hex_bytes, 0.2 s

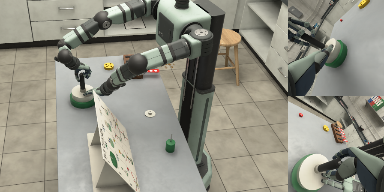R -274 1143 1609, 1 100 -1, 72 -1 69, 36, tips 12 15 105, 20 63 105, 5 64 105, -8 34 55. L -184 1243 1543, -5 100 2, 81 5 -58, 25, tips 47 -87 62, 23 -120 81, 3 -129 86, -15 -122 82. Base. Camera 1292, 2 61 79, 100 -4 0

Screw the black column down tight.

7FF8028047FC8027E18C6800800800800800800800800800800800800800800800800800800E06800800800800800800800800800800800800800800800
